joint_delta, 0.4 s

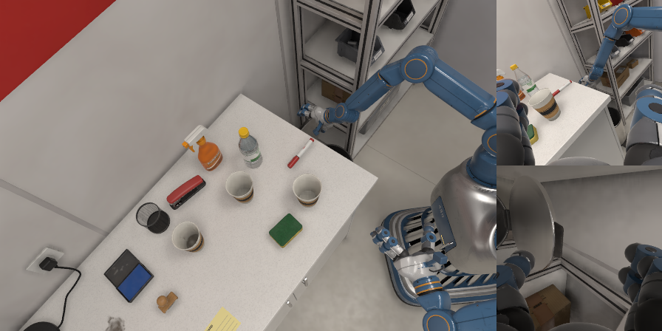R joints 42 53 14 90 42 -28 -57, 580 -505 720, 57 -41 -71, 55 -45 70, 92, tips 0 -58 116, 15 56 118, -15 56 118. L joints -2 14 -20 109 69 88 -55, 432 117 1129, 11 -99 -7, -94 -8 -32, 115, tips 0 72 116, 15 -71 117, -15 -71 117. Torso joints 71. Camera 685 332 2076, 12 -44 -89, -98 8 -17

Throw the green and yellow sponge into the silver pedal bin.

R471350525645604486483501i500500500m500500500 L500499500500500499501500
